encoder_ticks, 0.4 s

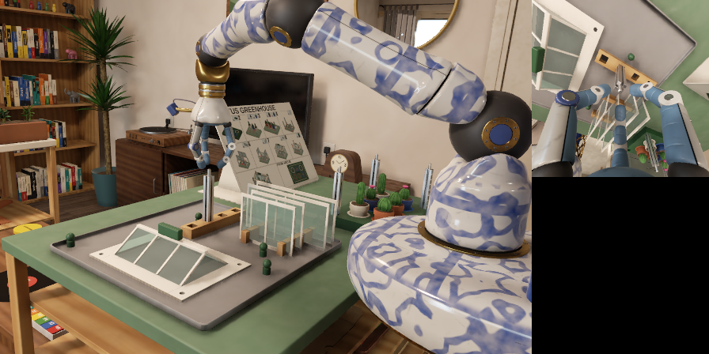R joints -24 61 -57 67 49 76 61, 644 -32 174, 0 0 -100, 0 -100 0, 32, tips 0 -25 146, 21 12 146, -21 12 147. Torso joints 590. Base. Camera -59 727 410, 56 -79 -25, -80 -59 6
1774,2737,1396,2807,2609,2915,2746,32,0,-25,146,21,12,146,-21,12,147,590,0,0,2048

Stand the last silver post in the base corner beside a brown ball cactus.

1770,2790,1407,2834,2654,2855,2727,32,0,-24,146,21,12,146,-21,12,147,589,0,0,2048
